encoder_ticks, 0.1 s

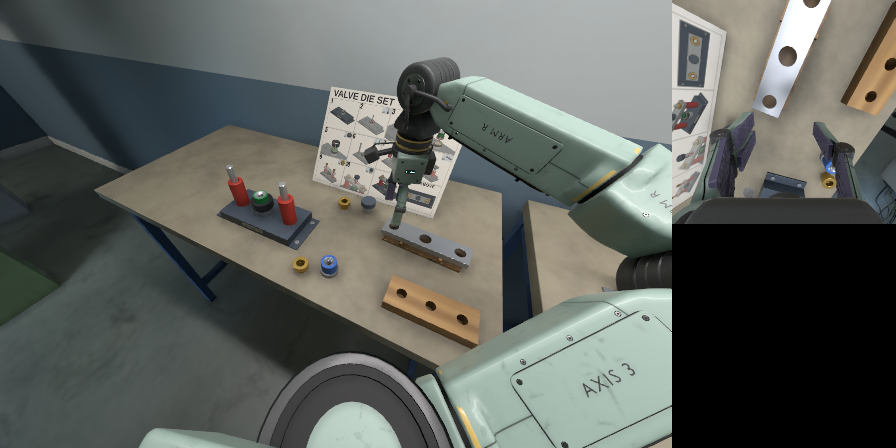R joints 68 111 -71 110 -63 99 -44, 645 -57 125, 0 1 -100, -100 -3 0, 74. Torso joints 619. Base. Head 10 46. Camera 236 14 470, 69 12 -72, 17 -99 0
2823,3314,1235,3294,1327,3172,1543,74,619,0,0,2048,2160,2569

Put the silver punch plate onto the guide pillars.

2870,3308,1217,3296,1310,3161,1594,74,619,0,0,2048,2160,2569
